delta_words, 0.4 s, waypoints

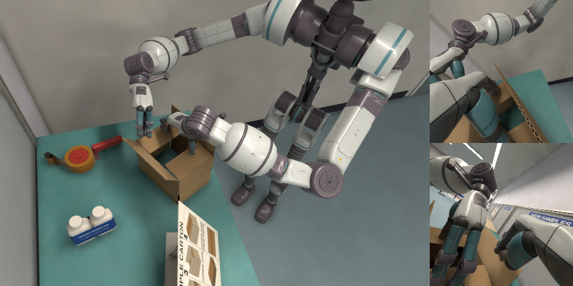R -149 866 689, 5 82 -56, 11 -57 -82, 0, tips 18 57 148, 32 62 155, 4 64 155. L -30 931 721, -2 100 2, 68 3 -73, 119, tips 22 11 151, 30 -130 153, 5 -131 155. Base. Camera 1137, 9 79 61, 99 -11 0

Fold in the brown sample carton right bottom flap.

R right 16 down 35 away 14 tipaway 8 ccw 15 tipleft 2t500497500i501500500m500500499 L right 1 up 3 near 3 tipaway 0 close 1t502497501i500500499m500502501 B500500500
